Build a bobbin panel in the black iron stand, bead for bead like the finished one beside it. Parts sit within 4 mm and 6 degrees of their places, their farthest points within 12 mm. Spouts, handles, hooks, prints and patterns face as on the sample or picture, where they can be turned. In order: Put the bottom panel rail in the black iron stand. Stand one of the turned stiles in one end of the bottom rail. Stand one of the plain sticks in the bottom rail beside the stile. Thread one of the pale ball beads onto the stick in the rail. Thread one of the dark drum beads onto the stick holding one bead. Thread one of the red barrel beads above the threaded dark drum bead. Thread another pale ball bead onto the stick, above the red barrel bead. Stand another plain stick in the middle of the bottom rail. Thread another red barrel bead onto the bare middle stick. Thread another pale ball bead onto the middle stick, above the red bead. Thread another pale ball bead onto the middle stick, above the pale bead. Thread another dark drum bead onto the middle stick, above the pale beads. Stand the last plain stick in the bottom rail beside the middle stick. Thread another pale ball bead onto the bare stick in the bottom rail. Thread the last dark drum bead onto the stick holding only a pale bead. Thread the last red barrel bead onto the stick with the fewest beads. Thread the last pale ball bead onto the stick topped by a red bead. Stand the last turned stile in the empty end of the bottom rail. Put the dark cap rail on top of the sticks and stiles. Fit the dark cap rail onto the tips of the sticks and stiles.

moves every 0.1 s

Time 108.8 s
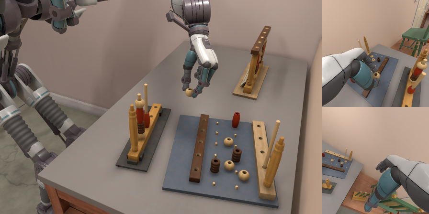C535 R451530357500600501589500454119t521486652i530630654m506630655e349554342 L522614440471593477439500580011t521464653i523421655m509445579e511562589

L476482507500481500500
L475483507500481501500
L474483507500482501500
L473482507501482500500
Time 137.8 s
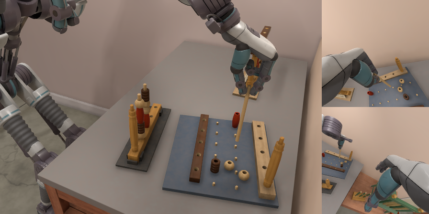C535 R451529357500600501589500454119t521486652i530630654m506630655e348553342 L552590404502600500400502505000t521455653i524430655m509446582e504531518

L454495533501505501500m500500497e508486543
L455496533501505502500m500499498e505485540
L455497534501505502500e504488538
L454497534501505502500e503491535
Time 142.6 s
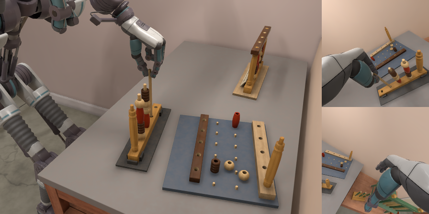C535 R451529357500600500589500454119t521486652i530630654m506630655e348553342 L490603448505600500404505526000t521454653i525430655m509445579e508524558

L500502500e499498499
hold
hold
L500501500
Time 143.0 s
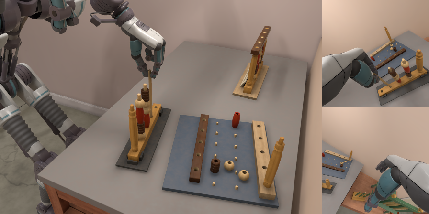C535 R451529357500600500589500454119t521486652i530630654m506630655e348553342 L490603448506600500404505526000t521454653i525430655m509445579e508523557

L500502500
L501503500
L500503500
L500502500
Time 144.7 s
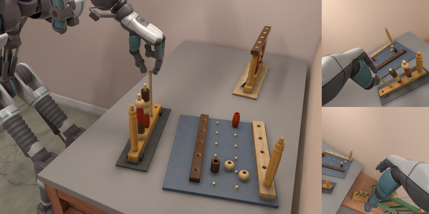C535 R451530357500600500589500454119t521486652i530630654m506630655e348553342 L490599448505600499403505526007t521462653i524422655m509446582e507521559

L485489505m500500505e495490498
L487500504m500500503
L493506502m500500503
L498511501
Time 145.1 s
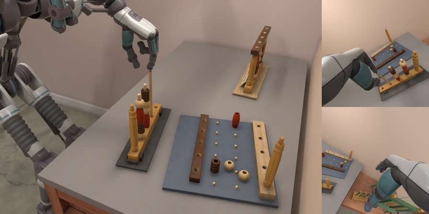C535 R451529357500600500589500454119t521486652i530630654m506630655e348553342 L485597449506600499404506526009t521463653i523420655m509447588e506519558

L500512501m500500503
L500513501m500500503
L500514501m500500503
L500512501m500499502
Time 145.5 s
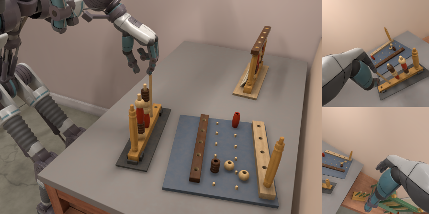C535 R451529357500600500589500454119t521486652i530630654m506630655e348553342 L485601450506600499404506526009t521463653i523421655m509447592e507522557

L500512501
hold
Li499497501
Li499496501
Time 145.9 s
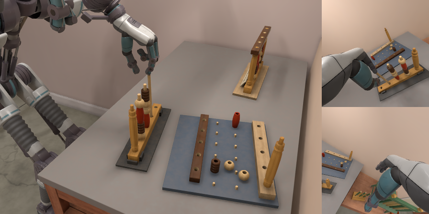C535 R450529357500600500589500454119t521486652i530630654m506630655e348553342 L485601450507600498404507526008t521463653i524424654m509446593e507522557

Li499495502
Li499494502
Li499493502
L501512501
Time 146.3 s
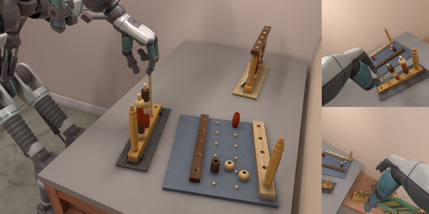C535 R450529357500600500589500454119t521486652i530630654m506630655e348553342 L485601450507600498404508526009t521463653i523422654m509446593e507522557

L501511501
L501507501i499495501e500500500
L501502501e499498501
L502491500i499497501e497493504
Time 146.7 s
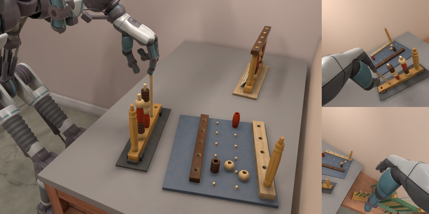C535 R451529357500600500589500454119t521486652i530630654m506630655e348553342 L485601450507600499404507526011t521463653i523418655m509446593e507521557

L503480498e496490506
L507476493500499501500i500502500e496490503
L513482487499498500500i500504499e498494497
L523494478498495500500e501501489
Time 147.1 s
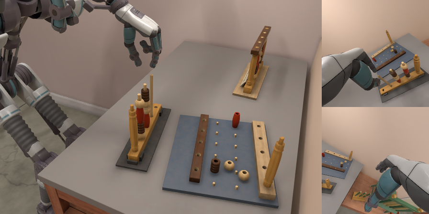C535 R451529357500600500589500454119t521486652i530630654m506630655e348553342 L487594448506600499403506525011t521464653i523418656m509446593e505518558

L532505471496492500500t500502500i500500499e503508481
L537515467494489500500t500505500i499496499e505514476
L538518464493486499500t500508500i499492500e506516472
L538521465493485499500e505519468
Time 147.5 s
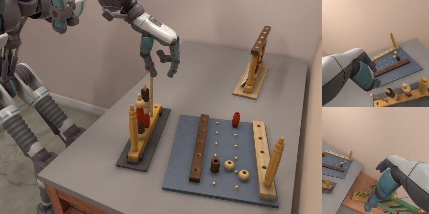C535 R451530357500600500589500454119t521486652i530630654m506630655e348553342 L502597434506600493401506509017t521468653i523416654m509446593e507523548

L538522465492484498500e504520467
L538523465491483498500e503521467
L537523465491482498500e502522466
L536524466491482499500e501524466
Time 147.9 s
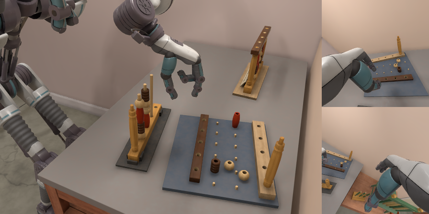C535 R451529357500600500589500454119t521486652i530630654m506630655e348553342 L518606419509598484401507485022t521472653i522412655m509446593e508531534

L536524466491482498500e499524465
L536525466491483498500e498527465
L536526466491483498500e496528464
L536528466492484499500e494530462
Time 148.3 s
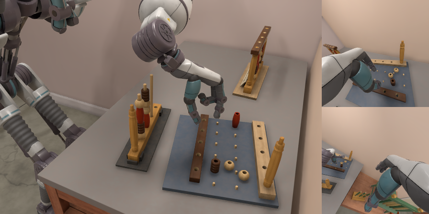C535 R451529357500600500589500454119t521486652i530630654m506630655e348553342 L531615407514596477407505464022t521472653i522412655m509446593e507542519

Re499500500 L534530466492484499500e491531461
L532532468493486498500e489531461
L528535471494488498500e488532465
L522533477495492498500e489528470
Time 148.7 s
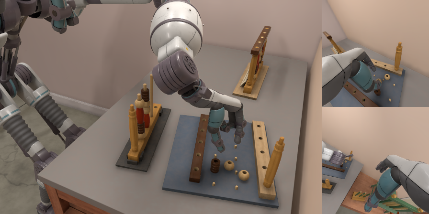C535 R451529357500600500589500454119t521486652i530630654m506630655e348553342 L547629392521593471418501443022t521472653i522412655m509446593e503554503

L515531484497495499500
L509520490
L504514495
L502506498
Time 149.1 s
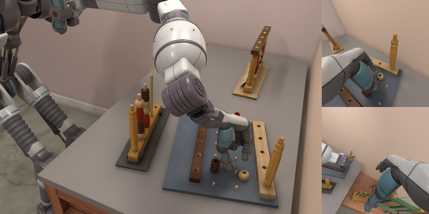C535 R451530357500600500589500454119t521486652i530630654m506630655e348553342 L551638387523592469420500440022t521472653i522412655m509446593e500562497

hold
hold
hold
hold
Re503503500 L502502501
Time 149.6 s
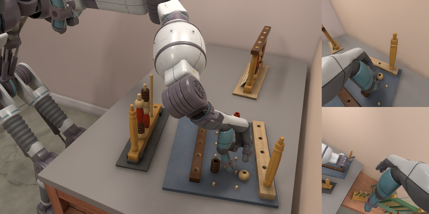C535 R451530357500600500589500454119t521486652i530630654m506630655e348553342 L551639387523592469420500440022t521472653i522412655m509446593e500563497

L505505501
L508512501
L510514499500500499500
L508519497
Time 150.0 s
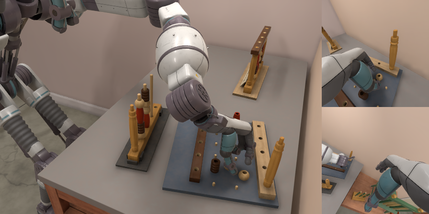C535 R451529357500600500589500454119t521486652i530630654m506630655e349553342 L554642387523592469420500440022t521472653i522412655m509446593e501566496

L506518495t500498500i500502500
L503514495t500495500i500505500
L502510497
Lt500496500i501506500
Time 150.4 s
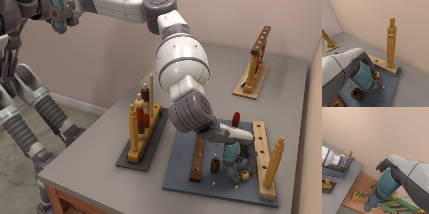C535 R451530357500600500589500454119t521486652i530630654m506630655e349553342 L556648385524592469420500440017t521469653i522415655m509446593e499571494

Lt500497500i501506500
Lt500497500i501505500
Lt500501500i500501500
Lt500497499i500503499m500500499
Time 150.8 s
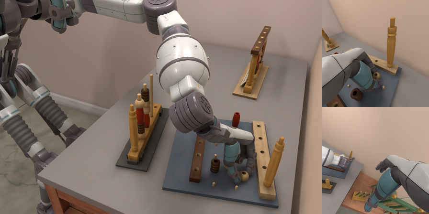C535 R451529357500600500589500454119t521486652i530630654m506630655e349554342 L556649385524592469420500440014t521467653i523420655m509446593e499571494

L500497500t501493499i501507498m500500496
L500491500t501490498i501509498e500491500
L499480502t501492498i501507498m500500496e502484503
L496470505500501500500t500495499i500504499m500500496e506480511
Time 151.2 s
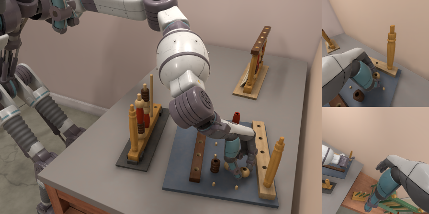C535 R451530357500600500589500454119t521486652i530630654m506630655e348553342 L556643385524592469420501440012t522466653i523421655m509445588e499568494

L489464515500504500500t500496499m500500496e513473524
L482462524500507500500m500500496
L477463533500510501500t500495499i501505499m500500497
Re500501500 L473469538501513501500t500493499i501506499m500500497e519471555
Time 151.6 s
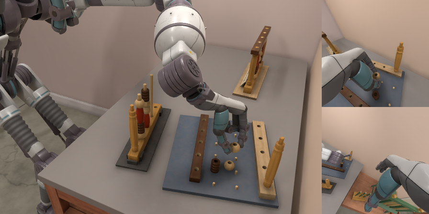C535 R451530357500600501589500454119t521486652i530630654m506630655e349554342 L548628396521592467414501449012t521466653i523421655m509445583e506556509

L471473541501515501500i501507498m500499497e517472558
L470475542501516501500t501492498i501508498m500499497
L470476542500516501500t501491498i501509498e511479561
L468478542500517501500m500500498e507480559
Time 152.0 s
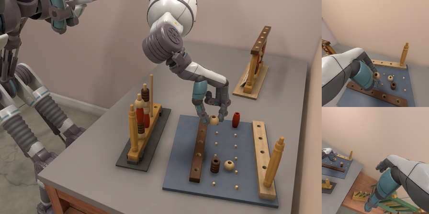C535 R451530357500600501589500454119t521486652i530630654m506630655e348553342 L535618413513592463405501469012t521466653i523422655m509444580e512546533

L468477542501518501500e504481561
L469477542501518501500e501484560
L469478542501517501500e499488560
L468478542501517501500e496489560
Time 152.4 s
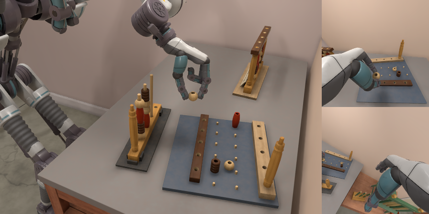C535 R451529357500600501589500454119t521486652i530630654m506630655e349554342 L522609430505592462400502493012t521466653i523422655m509444579e512539557

L467479542501517502500e493490559
L467480542501516502500e491493559
L467480541500515501500e489496557
L467481540500514501500e487498555
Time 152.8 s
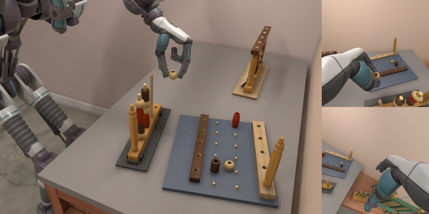C535 R451529357500600501589500454119t521486652i530630654m506630655e348554342 L508601447496593462401502515012t521466653i523422655m509444579e509536580

L469483536500512501500e486498547
L471487529501509501500e488497536
L475492517501505501500e493496519
L479497507e497495504
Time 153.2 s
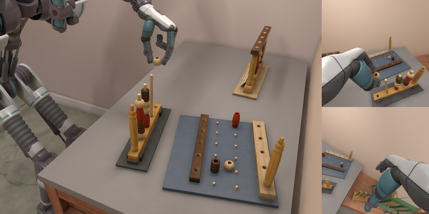C535 R451529357500600500589500454119t521486652i530630654m506630655e349554342 L496596457492593463403501525012t521466653i523422655m509444579e504535595

L487502498501501501500
L493505493t502494499i501505499
Lt501496499i500503499m500500501
Lm500500503
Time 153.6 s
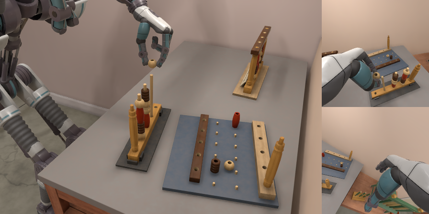C535 R451530357500600500589500454119t521486652i530630654m506630655e349554342 L493597455491593464403500526013t522466653i523421655m509444579e505534592

L500500500m500501504
hold
hold
hold
L500501496500500501500
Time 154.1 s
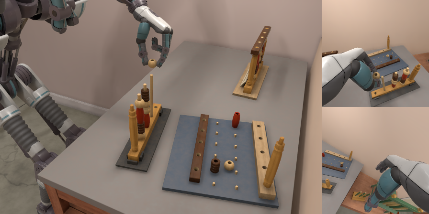C535 R451529357500600500589500454119t521486652i530630654m506630655e349554342 L493597455491593464403500526012t522466653i523421655m509445583e505534592

L499503491499500503500
L499506486499500504500
L499508485500500504500
L499509489
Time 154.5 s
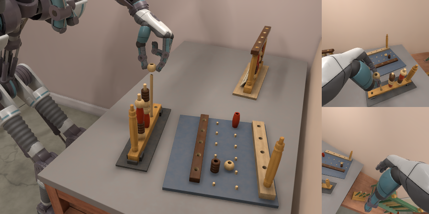C535 R451529357500600500589500454119t521486652i530630654m506630655e349554342 L493599451486592463403496525012t522466653i523421655m509445583e507535588

L499511496
L499513500e502504498
L498516500e503506498
L498524499e505512496
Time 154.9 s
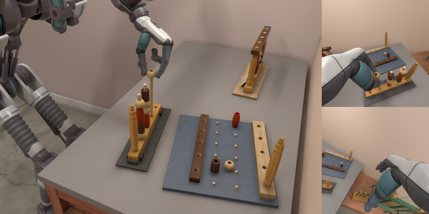C535 R451529357500600500589500454119t521486652i530630654m506630655e349554342 L492603449486592463403495526012t522466653i523421655m509445583e508537586

L498534499e506517493
L499541499e507521493
L499545500e507524493
L500546500e507528493
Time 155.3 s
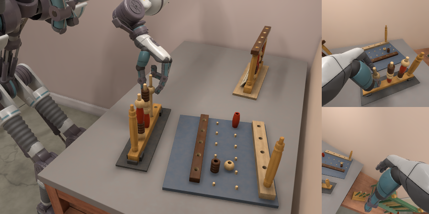C535 R451530357500600500589500454119t521486652i530630654m506630655e349554342 L492618449486592464403495526012t522466653i523421655m509445583e511546583

L500546500e507529494
L500541500e505525495
L500536501e504522497
L500524500m500500501e502517496
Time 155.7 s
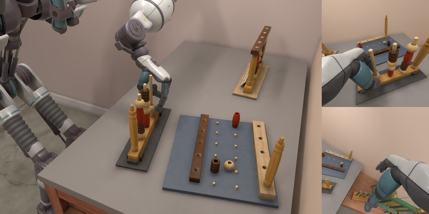C535 R451530357500600500589500454119t521486652i530630654m506630655e349554342 L492637449486592464404495526012t522466653i523421655m509445583e513556580

L500516500t500497499i501503499e502510499
L500508500t500499500i500501500m499500500e501504499
L500504500t500501500i500499500m500500499
hold
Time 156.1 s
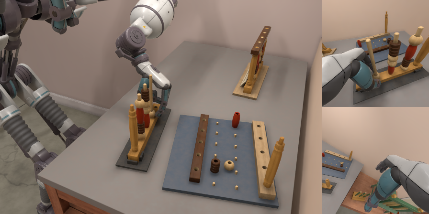C535 R451530357500600500589500454119t521486652i530630654m506630655e349554342 L492642449486592463403495526013t522467653i523420655m509445583e513559579

Lt500501500i500499500
Lt500501500
Lt500503500i499497500
Lt500505500i499493500m500500503
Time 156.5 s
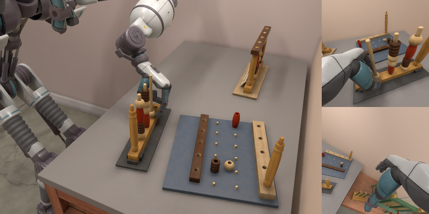C535 R451529357500600500589500454119t521486652i530630654m506630655e349554342 L492642449486592463403495526015t522468653i523419655m509446583e513559579

Lm500500506
Lt500502500m500500506
Lm499500506
L501496502
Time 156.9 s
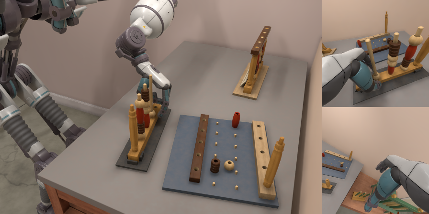C535 R451530357500600500589500454119t521486652i530630654m506630655e349554342 L492642449486592463403495526023t521473653i522412655m509446590e513559579

L502491505m500500503
L504483509
L507476513500501501500e494484522
L517471513500504500500t500499500e490480530
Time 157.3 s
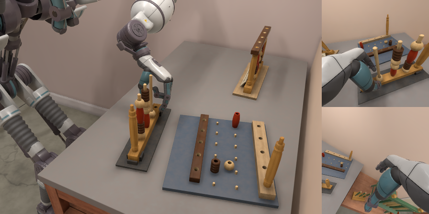C535 R451530357500600500589500454119t521486652i530630654m506630655e349554342 L493637451486592463403495526023t521473653i522412655m509446592e511556585

L528471509499507500500i500502500e488481531
L539478496499511500500i500503499e491487519
L546486481500514499500t500495500i500506499m500500499e498491503
L546494468500517499500t500498500i500501500m500500501e503492485
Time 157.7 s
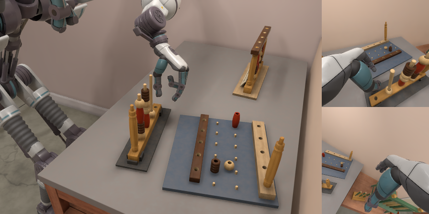C535 R451530358500600500589500454119t521486652i530630654m506630655e349554342 L507627452481592466408496540019t521471653i523416654m509446592e508550593

Re498500500 L542496459499518499500t500498500i500502500m499500500e507492473
L535500456499518499500t500501500i500498500m500500501e509496463
L533496453498519498500e508492459
L529502453498519498500
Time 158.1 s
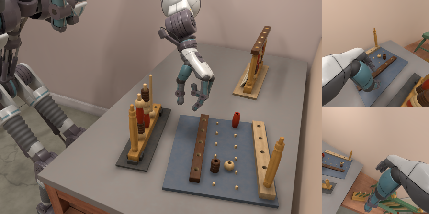C535 R451529357500600500589500454119t521486652i530630654m506630655e349553342 L523625434474592472422497563018t521470653i523415654m509446593e511546579

L529503451499519498500
L530500449499518498500
L529505450499517498500e507527449
L526508451498516499500e505536449
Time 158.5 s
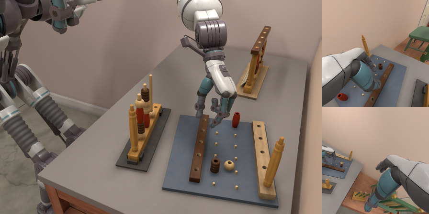C535 R451530357500600500589500454119t521486652i530630654m506630655e349554342 L535626415469593479441499581019t521470653i523415654m509446593e515553558

L523512453498514499500e502538447
L515520462499509499500e499532456
L508521471499505499500
L501519484
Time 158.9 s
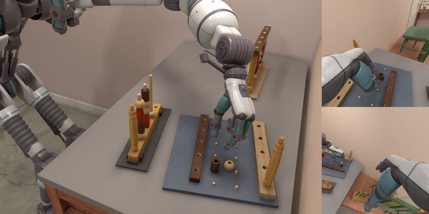C535 R451530357500600500589500454119t521486652i530630654m506630655e349554342 L542630400467593482453500588019t521470653i523415654m509446593e515565540

L497515493
L497507499500500499500
hold
hold
